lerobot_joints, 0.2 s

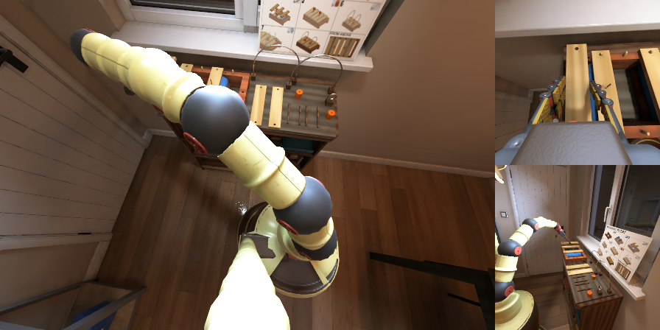R joints -60 29 21 52 -39 62 76, 570 626 130, 63 -2 -77, -3 -100 0, 51. Torso joints 23. Base. Camera 31 205 627, 36 4 -93, 12 -99 1
{"j1.pos": -60.0, "j2.pos": 29.4, "j3.pos": 21.0, "j4.pos": 52.1, "j5.pos": -38.9, "j6.pos": 62.1, "j7.pos": 75.7, "grip.pos": 39, "t1.pos": 22.7, "forward.pos": 0.0, "left.pos": 0.0, "turn_left.pos": 0.0}

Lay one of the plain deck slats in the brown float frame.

{"j1.pos": -60.0, "j2.pos": 29.1, "j3.pos": 21.4, "j4.pos": 52.5, "j5.pos": -38.9, "j6.pos": 61.5, "j7.pos": 75.5, "grip.pos": 31, "t1.pos": 22.7, "forward.pos": 0.1, "left.pos": 0.1, "turn_left.pos": 0.0}
